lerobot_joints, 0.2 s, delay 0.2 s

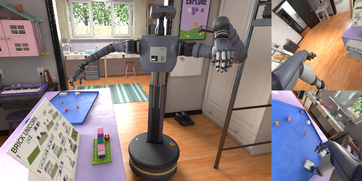R joints 95 139 -119 82 108 -30 -28, 65 -754 115, 0 0 -100, 76 -65 0, 50, tips 15 14 125, 24 79 125, 6 80 125, -10 40 66, -22 39 59. L joints 80 61 -46 110 70 -98 40, 524 309 443, 0 0 -100, -100 0 0, 96, tips 15 12 123, 21 -106 124, 4 -106 125, -13 -107 122, -28 -104 102. Torso joints 775. Base. Camera 1354 75 614, -91 -18 -36, -20 98 0
{"right_j1.pos": 95.3, "right_j2.pos": 138.8, "right_j3.pos": -118.8, "right_j4.pos": 82.1, "right_j5.pos": 107.7, "right_j6.pos": -29.7, "right_j7.pos": -27.8, "right_grip.pos": 52, "right_thumb_x.pos": 14.9, "right_thumb_y.pos": 14.1, "right_thumb_z.pos": 124.5, "right_index_x.pos": 23.7, "right_index_y.pos": 79.2, "right_index_z.pos": 125.1, "right_middle_x.pos": 6.3, "right_middle_y.pos": 79.8, "right_middle_z.pos": 125.1, "right_ring_x.pos": -10.1, "right_ring_y.pos": 40.2, "right_ring_z.pos": 66.1, "right_little_x.pos": -21.7, "right_little_y.pos": 39.0, "right_little_z.pos": 59.5, "left_j1.pos": 79.8, "left_j2.pos": 60.7, "left_j3.pos": -45.8, "left_j4.pos": 110.2, "left_j5.pos": 70.5, "left_j6.pos": -97.9, "left_j7.pos": 39.6, "left_grip.pos": 100, "left_thumb_x.pos": 15.1, "left_thumb_y.pos": 12.0, "left_thumb_z.pos": 123.1, "left_index_x.pos": 21.1, "left_index_y.pos": -105.7, "left_index_z.pos": 124.2, "left_middle_x.pos": 4.0, "left_middle_y.pos": -106.2, "left_middle_z.pos": 125.3, "left_ring_x.pos": -12.5, "left_ring_y.pos": -106.9, "left_ring_z.pos": 121.5, "left_little_x.pos": -28.1, "left_little_y.pos": -104.4, "left_little_z.pos": 102.2, "t1.pos": 775.4, "forward.pos": 0.0, "left.pos": 0.0, "turn_left.pos": 0.0}

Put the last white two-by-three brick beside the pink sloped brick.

{"right_j1.pos": 107.5, "right_j2.pos": 138.5, "right_j3.pos": -125.8, "right_j4.pos": 72.0, "right_j5.pos": 109.0, "right_j6.pos": -30.7, "right_j7.pos": -38.6, "right_grip.pos": 52, "right_thumb_x.pos": 15.3, "right_thumb_y.pos": 13.7, "right_thumb_z.pos": 124.5, "right_index_x.pos": 23.7, "right_index_y.pos": 79.4, "right_index_z.pos": 125.1, "right_middle_x.pos": 6.3, "right_middle_y.pos": 79.9, "right_middle_z.pos": 125.1, "right_ring_x.pos": -10.2, "right_ring_y.pos": 40.3, "right_ring_z.pos": 66.2, "right_little_x.pos": -21.5, "right_little_y.pos": 38.9, "right_little_z.pos": 59.4, "left_j1.pos": 79.8, "left_j2.pos": 60.8, "left_j3.pos": -45.8, "left_j4.pos": 110.3, "left_j5.pos": 70.5, "left_j6.pos": -97.9, "left_j7.pos": 39.6, "left_grip.pos": 100, "left_thumb_x.pos": 15.1, "left_thumb_y.pos": 12.0, "left_thumb_z.pos": 123.1, "left_index_x.pos": 21.1, "left_index_y.pos": -105.7, "left_index_z.pos": 124.2, "left_middle_x.pos": 4.0, "left_middle_y.pos": -106.2, "left_middle_z.pos": 125.3, "left_ring_x.pos": -12.5, "left_ring_y.pos": -106.9, "left_ring_z.pos": 121.5, "left_little_x.pos": -28.1, "left_little_y.pos": -104.4, "left_little_z.pos": 102.2, "t1.pos": 775.5, "forward.pos": 0.0, "left.pos": 0.0, "turn_left.pos": 0.0}
